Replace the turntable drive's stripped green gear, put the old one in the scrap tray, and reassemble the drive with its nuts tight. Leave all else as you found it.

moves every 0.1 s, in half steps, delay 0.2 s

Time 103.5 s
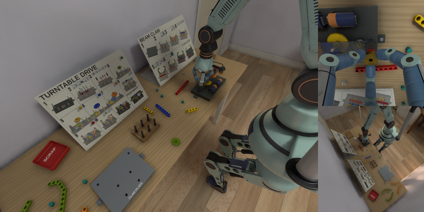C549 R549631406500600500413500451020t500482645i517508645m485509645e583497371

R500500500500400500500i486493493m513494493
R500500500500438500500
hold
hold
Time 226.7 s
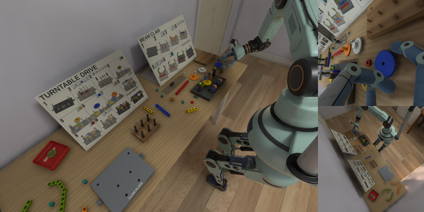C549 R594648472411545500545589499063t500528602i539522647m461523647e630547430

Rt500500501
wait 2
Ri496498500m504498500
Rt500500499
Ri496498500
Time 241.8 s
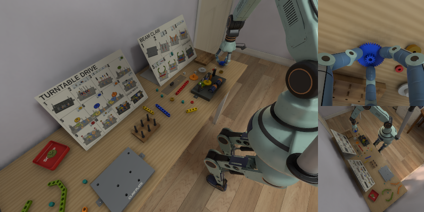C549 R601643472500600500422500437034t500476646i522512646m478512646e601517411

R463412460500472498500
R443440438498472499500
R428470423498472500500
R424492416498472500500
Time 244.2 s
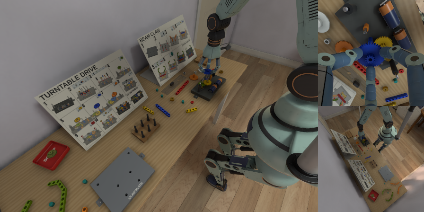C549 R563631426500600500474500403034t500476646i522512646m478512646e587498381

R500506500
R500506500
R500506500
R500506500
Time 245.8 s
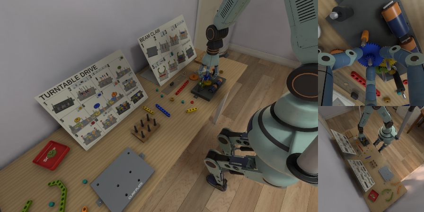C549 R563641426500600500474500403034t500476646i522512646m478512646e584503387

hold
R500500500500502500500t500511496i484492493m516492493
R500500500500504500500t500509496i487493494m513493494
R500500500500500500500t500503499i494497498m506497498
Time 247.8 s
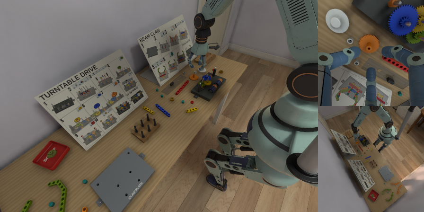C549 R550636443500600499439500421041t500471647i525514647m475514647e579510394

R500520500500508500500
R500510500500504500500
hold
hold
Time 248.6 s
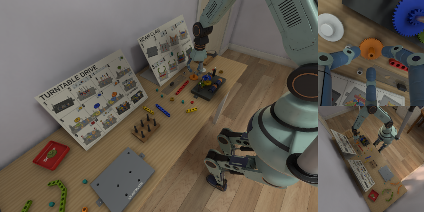C549 R550643443500600500431500427037t500474647i523513647m477513647e578513396

R496500501500498500500t500501500i499500500m501499500
R492504500
R490512500
R492520502
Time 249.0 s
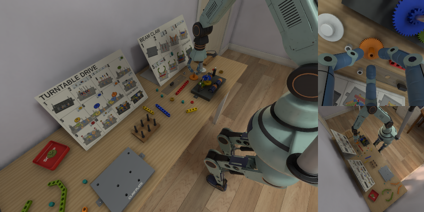C549 R550643443500600500432500427028t500478646i519511646m481511646e577513396

R496528501
R498532500
R500524500
R500516500
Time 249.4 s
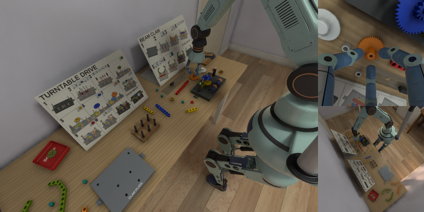C549 R548648444500600500432500427029t500477646i520512646m480511647e575517399

hold
R500502500
hold
hold
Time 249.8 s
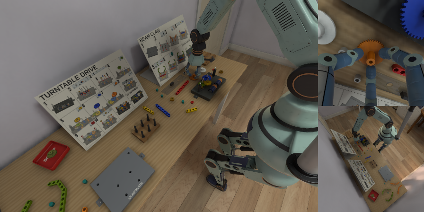C549 R548651444500600500432500427029t500477646i520512646m480511647e575518399

Rt500505500i496498500m505497500
hold
Rt500505500i496497500m505497500
Rt500505500i496497500m505497500
Rt500505500i496497500m505497500
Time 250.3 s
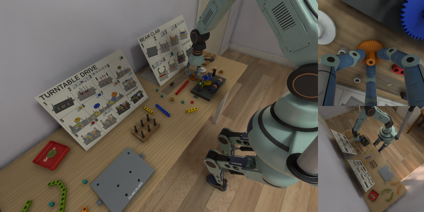C549 R548651444500600500432500427020t500482646i517510647m485509647e575518399

Rt500505500i495498500m505497500
Rt500505500i495498500m505497500
Rt500501500i499499500m502499499
Rt500504498i495497497m506497496
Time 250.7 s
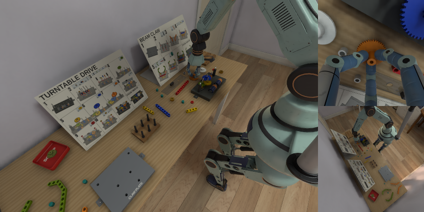C549 R548651444500600500432500427011t500487647i513508647m489506648e575518399

Rt500507496i491494494m510494493
Rt500509495i488494493m512493493
Ri489494494
hold
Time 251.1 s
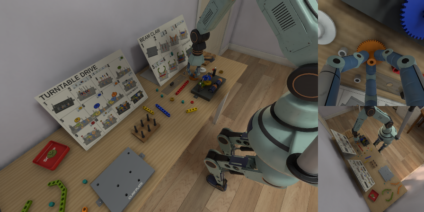C549 R548651444500600500432500427009t500488646i513507646m490506646e575518399

Rt500507496
hold
hold
R500494500
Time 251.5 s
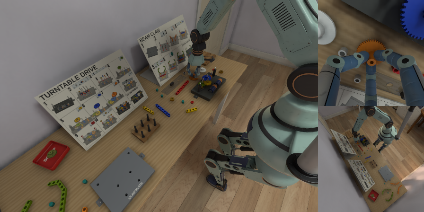C549 R548651444500600500432500427009t500488646i512507646m490506646e575518400

R500486500
R500472500
R500458500500502500500
R502434500500514500500
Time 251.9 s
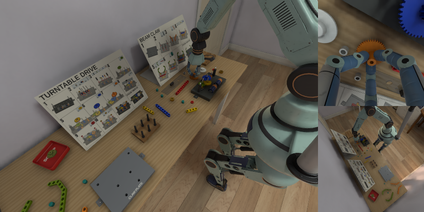C549 R548647444500600500432500427009t500488646i512507646m490505646e576516398

R505410497500528500500
R520402489500536500500
R538410478498536500500
R554436470498534500500
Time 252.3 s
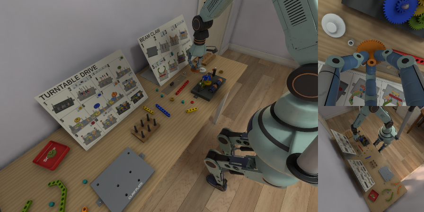C549 R550630443500600501420500440009t500488646i512507646m490505646e582506390

R564468468498530499500
R559488471500524498500
R550498475500520498500
R533500482498514499500
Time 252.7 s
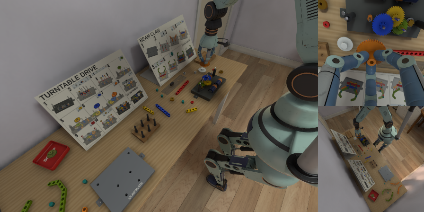C549 R564621435500600501408500461009t500488646i512506646m490505646e590497380

R522500488498508499500
hold
hold
R500500500500500500500
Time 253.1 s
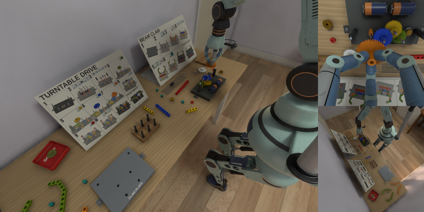C549 R568621433500600500406500466009t500488646i512506646m490505646e592495378

hold
R502502500
R505510497
R509522494
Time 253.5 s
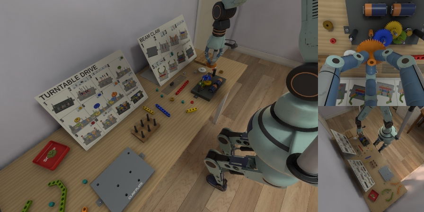C549 R568621433500600500406500466009t500488646i512506646m490505646e592495379

R512534491
R514540490
R511532493
R505522497
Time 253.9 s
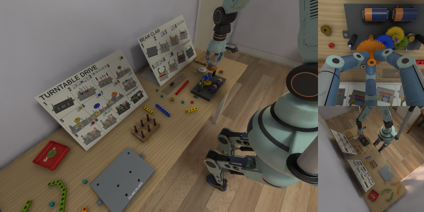C549 R570627432500600500406500466009t500488646i512506646m490505646e591497381

R501512498
R500506500
R498506500
R498506500
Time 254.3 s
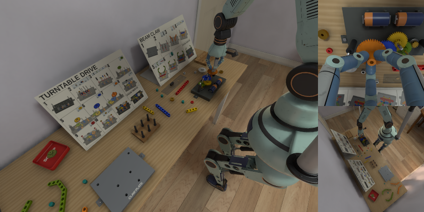C549 R571631431500600500406500466009t500488646i512506646m490505646e590498383

R500506500
R502504500
R500502500
hold
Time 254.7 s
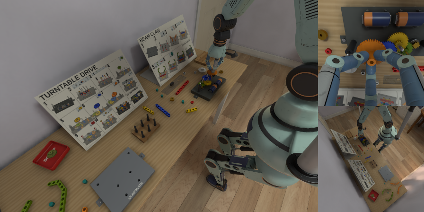C549 R571632431500600500406500466009t500488646i512506646m490505646e590499384

Ri488495493m511495494
hold
R500502500
R500512500
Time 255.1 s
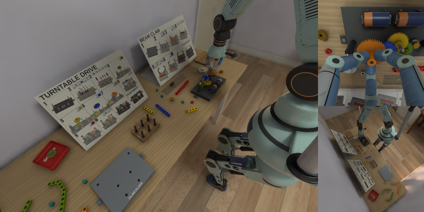C549 R571632431500600500406500466009t500488646i512507646m490506646e590499384

R500522500
R500522500
R502518500
R500510500
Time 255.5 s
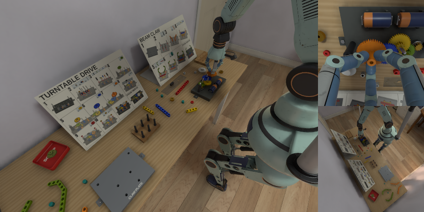C549 R571636431500600500406500466009t500488646i512507646m490506646e588501387

hold
R500500500
hold
hold
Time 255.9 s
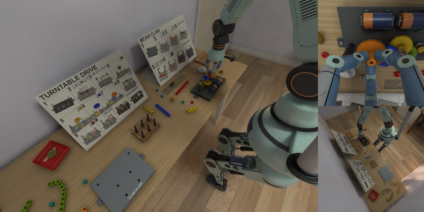C549 R571637431500600500406500466009t500488646i512507646m490506646e588501387

R500500500500502500500t500507497i490495495m510495495
R500500500500504500500t500503499i496498498m504498498
R500500500500502500500t500499500i501500500m499500500
R500500500500498500500t500497500i502501500m498501500
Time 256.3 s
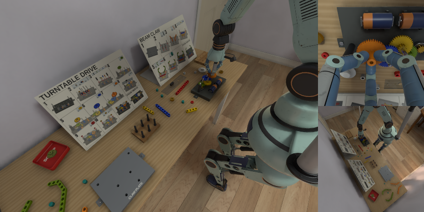C549 R571637431500600500405500467010t500487646i513507646m489506647e588501387

Rt500495500i503502500m496502500
R500498500500502500500t500494500i505503500m494504500
R500492500500502500500t500496500i504503500
R500484500500498500500i501501500
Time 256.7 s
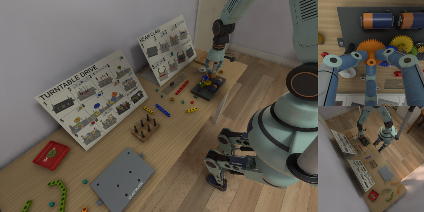C549 R571637431500600500406500467018t500482646i516509646m486508647e588501387

R500470500
R494458499500496500500
R460456497500490500500
R423464496500482500500
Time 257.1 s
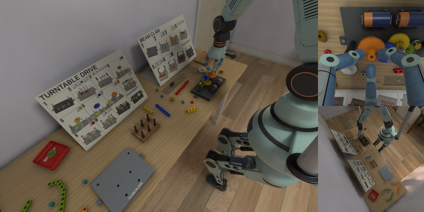C549 R570630431500600500406500465023t500481646i517510646m482510647e590498383

R396480497500476500500
R382492496500474500500i500500501
R378498497500474500500
R379502495500474502500
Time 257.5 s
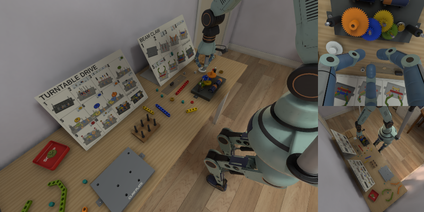C549 R550626430501600500413501451023t500481646i517510646m482510647e584500381

R381508494499474502500
R386518497499474502500
R409540498500476502500
R437558497500480502500
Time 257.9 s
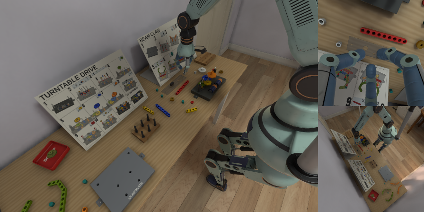C549 R524627429501600500424500435023t500481646i517510647m482510647e572508384

R467562500500484502500
R486556501500486502500
R496540501500492502500
R500528500500494502500
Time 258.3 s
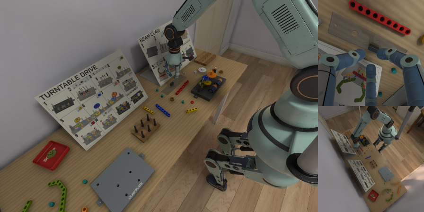C549 R515639429500600500434500425023t500481646i517510647m482510647e563517388

R500512500
R500504500500500500500
hold
hold
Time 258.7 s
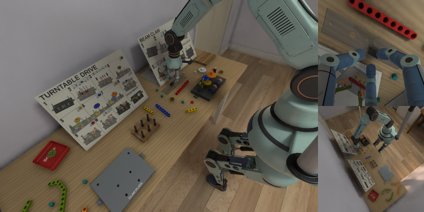C549 R515643429500600500435500424023t500481646i517510647m482510647e562519389

R498500500i498499499m502499499
R494504499i499500500m501499500
R492512500
R492520502500502500500
R496528501
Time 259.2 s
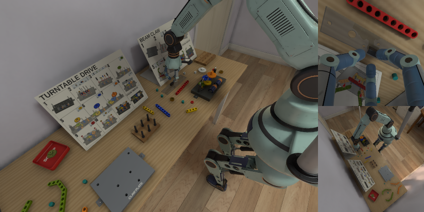C549 R513645429500600500435500424022t500481646i516510647m483509647e561521390

R498532500
R498524500
R500516500
hold
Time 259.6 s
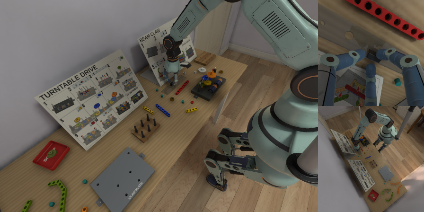C549 R513650429500600500435500424022t500481646i516510647m483509647e559524391

hold
hold
R500500500t500504501i495497500m505497500
hold
Rt500505500i495497499m505497499
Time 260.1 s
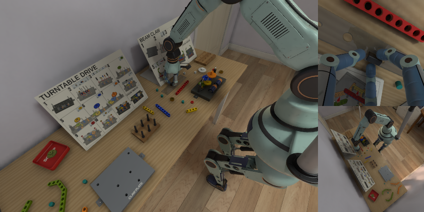C549 R513651429500600500435500424021t500481646i515509647m484509647e559525391

Rt500506499i494496499m506497499
Rt500504499i499499499m501500499
Rt500505497i493496496m507496496
Rt500509495i486493492m513493492
Rt500512493i482490489m518490489
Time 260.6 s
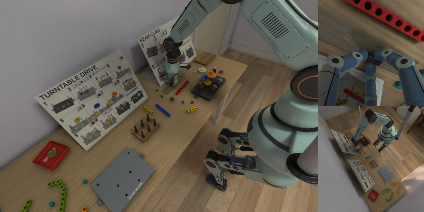C549 R513651429500600500435500424013t500486647i512507648m487507647e559525391

hold
hold
R500492500t500511495i483492490m517492490
R500484500
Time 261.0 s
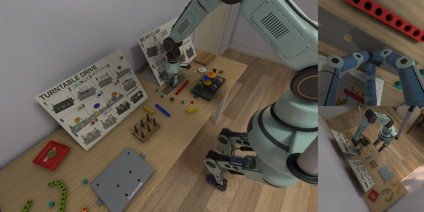C549 R513651429500600500435500424009t500487646i511506646m488506646e559525391

R500474500
R500460500
R500436500
R504418499
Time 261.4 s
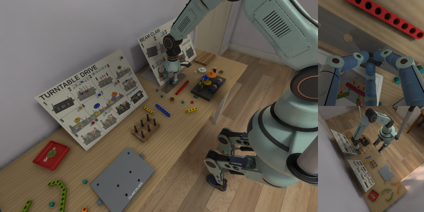C549 R513645430500600500435500424009t500488646i511506646m488506646e560521390

R517406496
R540406494
R576438490
R608476486500498498500
